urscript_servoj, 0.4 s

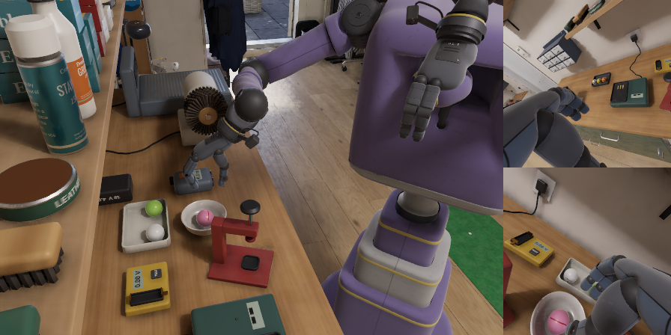R joints 40 54 -37 106 25 -92 84, 518 -415 140, 12 4 -99, 63 -78 4, 44, tips 17 10 106, 26 70 107, 7 70 107. L joints 124 10 -96 96 84 -84 87, 462 -23 388, 0 0 -100, -100 0 0, 83, tips 17 11 104, 26 -92 107, 7 -92 107. Torso joints 449. Camera 1053 32 669, -69 -43 -58, -52 85 0
servoj([0.6922, 0.9487, -0.6503, 1.8551, 0.4421, -1.6099, 1.4575]) # right
rq_move(118) # right
set_thumb([0.017, 0.010, 0.106]) # right
set_index([0.026, 0.070, 0.107]) # right
set_middle([0.007, 0.070, 0.107]) # right
servoj([2.1685, 0.1688, -1.6721, 1.6686, 1.4698, -1.4650, 1.5109]) # left
rq_move(0) # left
set_thumb([0.017, 0.011, 0.104]) # left
set_index([0.026, -0.092, 0.107]) # left
set_middle([0.007, -0.092, 0.107]) # left
set_torso([0.449])

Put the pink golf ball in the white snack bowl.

servoj([0.7082, 0.9526, -0.6377, 1.8814, 0.4609, -1.6491, 1.4509]) # right
rq_move(117) # right
